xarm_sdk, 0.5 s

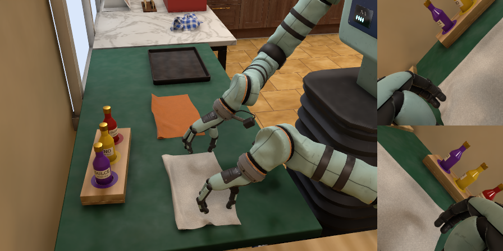R 465 -38 37, 10 0 -99, 99 1 10, 41, tips 13 11 104, 18 65 105, 3 65 105. L 469 170 37, 11 0 -99, -99 -1 -11, 42, tips 13 -10 105, 18 -65 105, 3 -65 105. Base. Camera 622 687 604, -14 -82 -55, -99 17 0
right.set_servo_cartesian([464.8, -38.4, 37.2, 174.1, -0.1, 90.4])
right.set_gripper_position(436)
right.move_thumb(12.7, 11.1, 104.2)
right.move_index(17.6, 64.9, 104.9)
right.move_middle(3.1, 65.1, 105.2)
left.set_servo_cartesian([468.6, 170.2, 36.8, -174.0, -0.2, -89.6])
left.set_gripper_position(444)
left.move_thumb(12.7, -10.4, 104.9)
left.move_index(17.9, -65.2, 105.4)
left.move_middle(3.1, -64.9, 105.4)
base.move(0.0, 0.0, 0.0)

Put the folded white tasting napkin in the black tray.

right.set_servo_cartesian([537.7, -41.4, 61.2, 178.9, 0.2, 90.4])
right.set_gripper_position(332)
right.move_thumb(12.8, 15.9, 104.9)
right.move_index(17.6, 62.7, 105.4)
right.move_middle(3.2, 63.1, 105.7)
left.set_servo_cartesian([536.3, 177.4, 60.6, -179.1, -0.4, -89.6])
left.set_gripper_position(301)
left.move_thumb(12.6, -15.9, 104.6)
left.move_index(17.8, -61.9, 105.4)
left.move_middle(4.1, -62.9, 105.1)
